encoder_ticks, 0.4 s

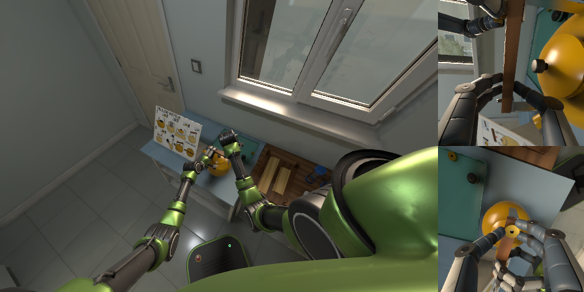R joints -3 10 103 -20 -78 -152, 572 -236 202, -1 -1 -100, -89 47 0, 15, tips 0 -17 145, 12 16 146, -12 15 146. L joints -28 17 66 21 -44 -31, 642 -168 171, 65 -75 -12, -8 9 -99, 11, tips 0 9 142, 12 -19 147, -12 -19 147. Torso joints 732. Base. Head -18 52. Camera 102 -24 950, 58 -19 -79, -31 -95 0
2016,2157,3217,1820,1166,323,15,0,-17,145,12,16,146,-12,15,146,1726,2238,2805,2283,1551,1696,11,0,9,142,12,-19,147,-12,-19,147,732,0,0,2048,1842,2645

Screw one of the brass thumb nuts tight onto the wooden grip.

1976,2228,3120,1597,934,766,0,0,-13,143,12,12,145,-12,11,145,1726,2240,2793,2279,1546,1698,0,0,-1,137,12,0,140,-12,0,140,731,0,0,2048,1841,2645
